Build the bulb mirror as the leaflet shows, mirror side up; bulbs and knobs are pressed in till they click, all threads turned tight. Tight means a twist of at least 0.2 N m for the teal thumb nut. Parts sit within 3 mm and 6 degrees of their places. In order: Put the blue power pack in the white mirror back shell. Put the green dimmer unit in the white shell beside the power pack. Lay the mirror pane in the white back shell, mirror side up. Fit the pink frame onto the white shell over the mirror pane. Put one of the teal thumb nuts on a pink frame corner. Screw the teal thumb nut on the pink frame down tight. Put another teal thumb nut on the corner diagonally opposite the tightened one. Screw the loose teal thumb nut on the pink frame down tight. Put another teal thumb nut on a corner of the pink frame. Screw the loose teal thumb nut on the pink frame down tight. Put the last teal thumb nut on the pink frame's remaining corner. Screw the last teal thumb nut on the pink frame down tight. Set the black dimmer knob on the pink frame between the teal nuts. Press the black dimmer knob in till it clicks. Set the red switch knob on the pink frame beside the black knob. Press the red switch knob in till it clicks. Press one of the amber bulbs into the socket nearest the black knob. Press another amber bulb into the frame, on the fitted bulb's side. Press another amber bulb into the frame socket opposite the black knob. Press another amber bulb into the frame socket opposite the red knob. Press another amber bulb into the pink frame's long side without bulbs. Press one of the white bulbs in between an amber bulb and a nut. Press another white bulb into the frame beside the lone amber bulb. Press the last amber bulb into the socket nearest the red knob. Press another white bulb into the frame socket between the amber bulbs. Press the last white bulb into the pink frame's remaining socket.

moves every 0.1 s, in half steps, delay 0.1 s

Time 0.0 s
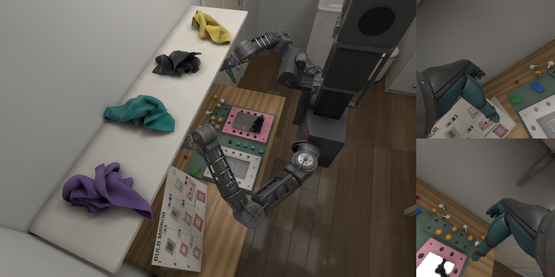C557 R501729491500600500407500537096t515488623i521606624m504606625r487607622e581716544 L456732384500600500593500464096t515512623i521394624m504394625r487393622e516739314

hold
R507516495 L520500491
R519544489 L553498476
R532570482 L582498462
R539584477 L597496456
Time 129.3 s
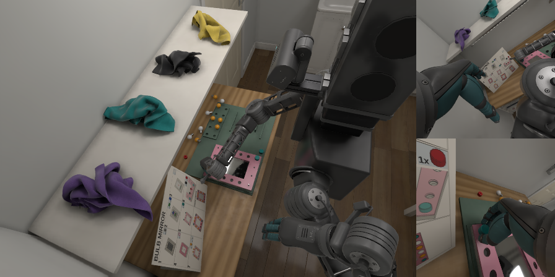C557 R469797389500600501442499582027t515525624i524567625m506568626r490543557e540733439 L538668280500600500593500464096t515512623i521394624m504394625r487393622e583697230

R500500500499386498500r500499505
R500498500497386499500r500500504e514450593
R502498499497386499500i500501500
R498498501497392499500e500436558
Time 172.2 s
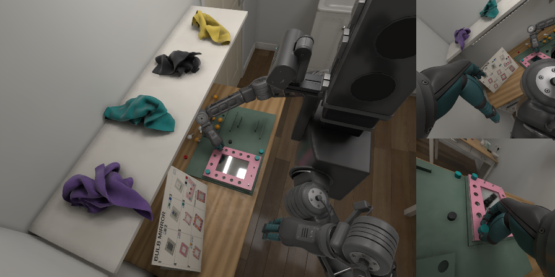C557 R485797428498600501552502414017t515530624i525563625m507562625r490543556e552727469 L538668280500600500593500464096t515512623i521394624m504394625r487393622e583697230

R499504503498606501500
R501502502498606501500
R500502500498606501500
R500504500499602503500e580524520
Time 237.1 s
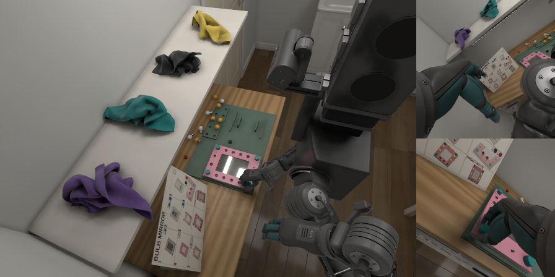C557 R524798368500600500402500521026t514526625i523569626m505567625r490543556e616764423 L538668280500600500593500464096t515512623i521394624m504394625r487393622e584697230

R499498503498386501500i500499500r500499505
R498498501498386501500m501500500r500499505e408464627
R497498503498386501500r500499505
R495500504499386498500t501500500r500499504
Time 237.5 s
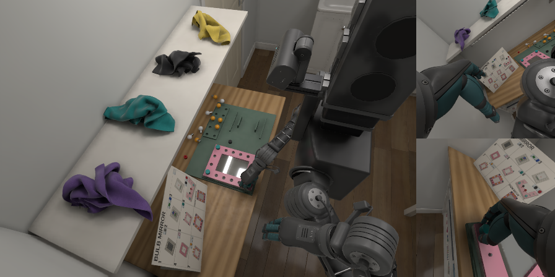C557 R524798367499600501419500442027t514526624i523569626m506567625r490542560e601760451 L538668280500600500593500464096t515512623i521394624m504394625r487393622e584697230

R498500501499386498500r500499504
R496498501497386499500r500499503e388452526
R496498501497388499500m500501500
R497498499499386498500
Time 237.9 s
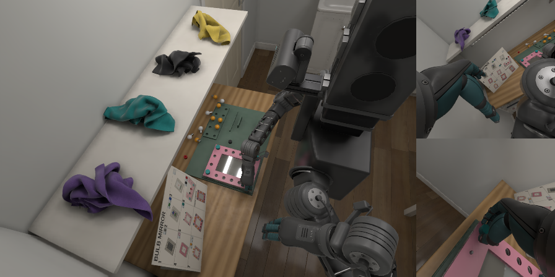C557 R523798368499600501487501401027t515526625i523568626m506567625r490541565e578749464 L538668280500600500593500464096t515512623i521394624m504394625r487393622e584697230

R497500497499386498500
R497500497499386498500
R499500498500386500500
R499498498502384499500
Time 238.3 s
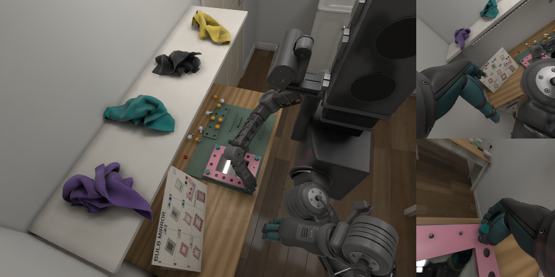C557 R523798368499600499564500423028t515526625i523568626m506568625r490540566e557742456 L538668280500600500593500464096t515512623i521394624m504394625r487393622e584697231

R499498498502384499500
R499498496502386499500
R499500498503386501500
R499500498503394501500
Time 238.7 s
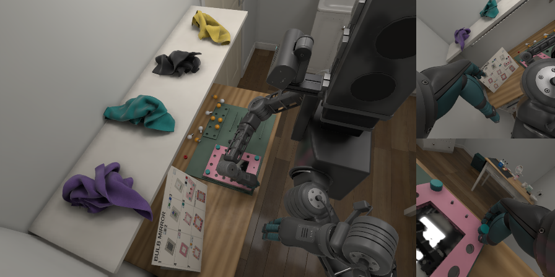C557 R523798367499600499600500495028t515526625i523568626m506568625r490540566e542736440 L538668280500600500593500464096t515512623i521394624m504394625r487393622e584697231

R497498499503432501500
R500498500502474499500
hold
hold
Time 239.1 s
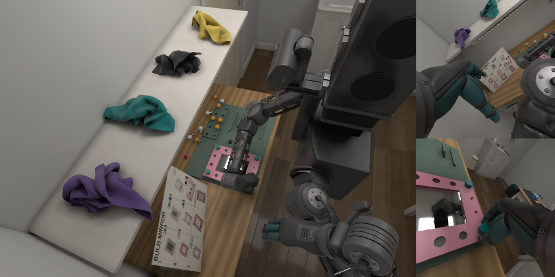C557 R523798367500600500590501544028t515526625i523568626m506568625r490540566e537731431 L538668280500600500593500464096t515512623i521394624m504394625r487393622e584697231

Rt500505500i500493499m500495500
R500500500501506502500
R500500500500518500500t500505500i500494500m500495500
R498500501500536500500t500500499i501500500m500495500
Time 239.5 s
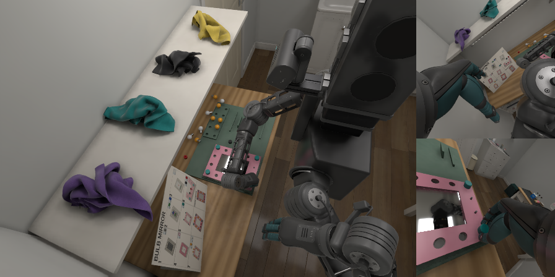C557 R523798367499600500591501542021t515528625i524564626m506564625r490540566e537731431 L538668280500600500593500464096t515512623i521394624m504394625r487393622e584697231

R498500501500568500500t500504498i500498499m500499499e521518539
R500502500500596500500t501510497i499495498m500497498r500500498
R501500502500610500500t502515496i498492497m500495497r500500497
R500500500498614501500t502509498i499494498m500496498r500500497
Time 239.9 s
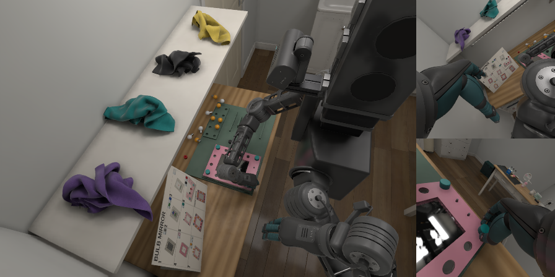C557 R523798368499600500599501489019t514530624i524564625m506563625r490540565e541735439 L538668280500600500593500464096t515512623i521394624m504394625r487393622e584697230

R500500500498614501500t503510498r500500497
R501500502499612498500t503512497i499493498m499495498r500500497
R501500502499612498500t503514496
R503500501500614500500r500501497
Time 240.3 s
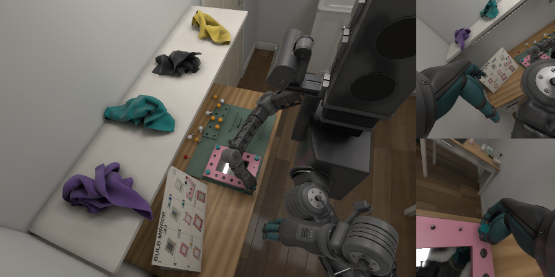C557 R523798368500600501559501419018t514531624i524563625m506563624r490540561e556743454 L538668280500600500593500464096t515512623i521394624m504394625r487393622e584697230

R502500499498614501500t503513497i498492498
R504500499498612501500r500501497
R504500499500612500500
R503500497500614500500
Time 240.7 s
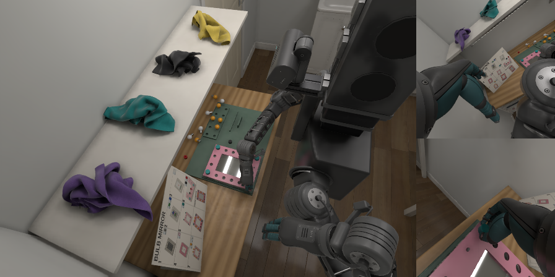C557 R523798368500600500481500402017t514531624i524564625m506563625r490542557e576748464 L538668280500600500593500464096t515512623i521394624m504394625r487393622e584697230

R503500497500614500500r500501499
R503500497501614502500e615554413
R501500497501614502500
R501500497500614500500
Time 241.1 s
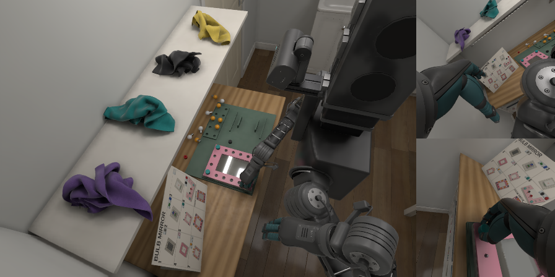C557 R523798368500600499415500447017t514531624i524563625m506563625r490542556e598758454 L538668280500600500593500464096t515512623i521394624m504394625r487393622e584697230

R501500497502614499500e569526362
R501500497504616499500
R501500496504616499500e526502354
R501500496502606499500
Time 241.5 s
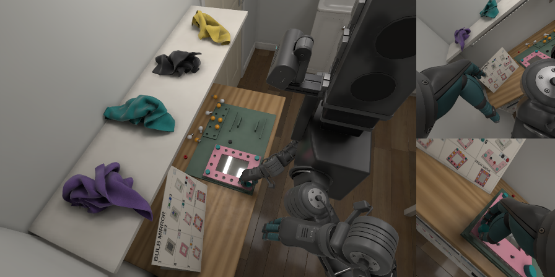C557 R524798368500600499404500527017t515531624i524564625m506563624r490543556e614764427 L538668280500600500593500464096t515512623i521394624m504394625r487393622e584697230

R501500497503568501500
hold
hold
Rt503508498i498493498m501497499r500501499
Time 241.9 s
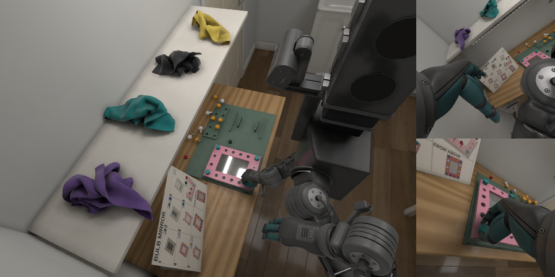C557 R524798368499600499422499563017t515531624i524564625m506563624r490543556e615763409 L538668280500600500593500464096t515512623i521394624m504394625r487393622e584697231

Rt502506498i499495498m501498499
Rt501502500i500498500m500499500r500500501
R501500497500494500500t500499500i500501500m499501500r500499501
R501500497500482500500t500497500i500503500m499503500
R500500500500464500500t500497500i500503500m500503500
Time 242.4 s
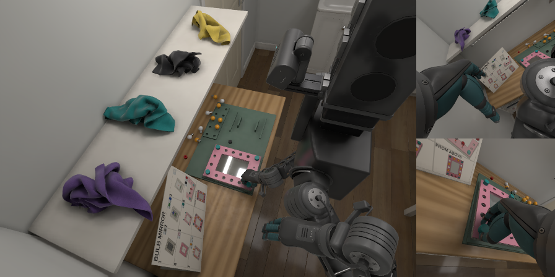C557 R524798368499600500420499560020t515530624i524565626m505564625r490543556e615763409 L538668280500600500593500464096t515512623i521394624m504394625r487393622e584697231

R500500500500432500500e496508582
R498500501500404500500i500501500m500501500
R499500504500390500500t500499500e469496637
R501500502500386500500t500499500r500499502
